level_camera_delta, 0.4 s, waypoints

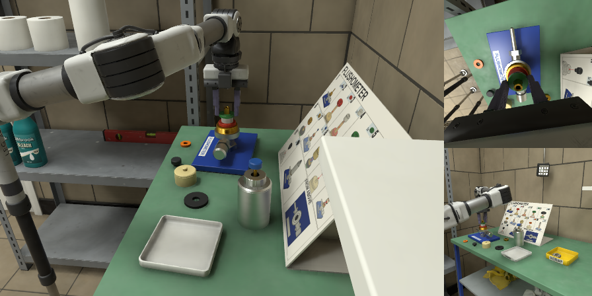R 10 346 858, 1 100 1, 99 -1 -11, 41. Base. Camera 477, -1 47 88, 100 1 0

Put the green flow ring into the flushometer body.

R500502500500499500517 B500500500
